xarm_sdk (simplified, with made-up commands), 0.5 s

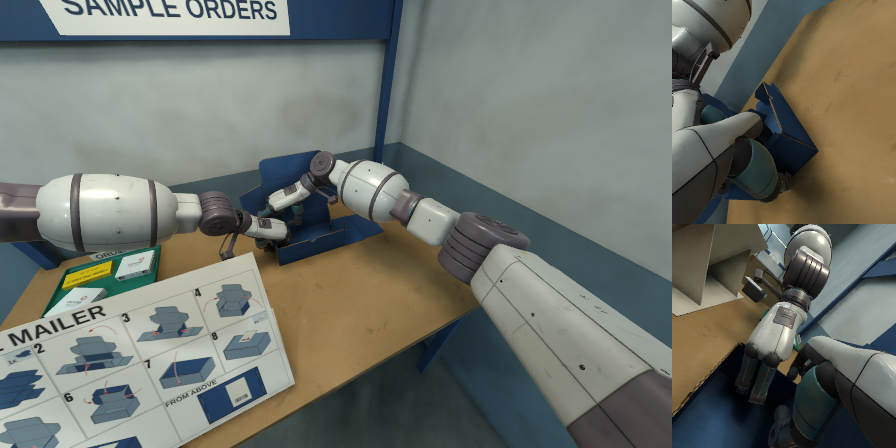R 794 224 78, 6 31 -95, -38 88 26, 27, tips 24 25 134, 25 92 134, 8 54 93. L 737 235 26, 31 15 -94, -45 89 0, 6, tips 21 -46 152, 29 -72 154, 6 -72 153. Base. Head 3 40. Camera 224 4 568, 77 4 -64, 5 -100 0
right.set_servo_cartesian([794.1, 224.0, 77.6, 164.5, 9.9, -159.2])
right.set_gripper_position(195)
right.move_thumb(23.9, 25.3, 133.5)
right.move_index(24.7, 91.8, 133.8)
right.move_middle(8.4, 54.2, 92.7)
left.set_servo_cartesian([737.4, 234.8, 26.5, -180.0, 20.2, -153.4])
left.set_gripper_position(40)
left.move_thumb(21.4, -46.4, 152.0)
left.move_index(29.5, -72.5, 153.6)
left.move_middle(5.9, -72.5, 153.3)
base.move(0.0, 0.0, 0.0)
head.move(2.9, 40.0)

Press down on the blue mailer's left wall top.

right.set_servo_cartesian([794.4, 224.0, 53.8, 165.1, 9.7, -159.1])
right.set_gripper_position(193)
right.move_thumb(23.9, 24.7, 133.6)
right.move_index(23.8, 90.2, 136.4)
right.move_middle(8.4, 53.6, 92.9)
left.set_servo_cartesian([738.0, 235.3, 25.0, -180.0, 20.1, -153.4])
left.set_gripper_position(0)
left.move_thumb(23.3, -51.8, 150.3)
left.move_index(29.4, -69.8, 152.3)
left.move_middle(6.1, -69.7, 151.9)
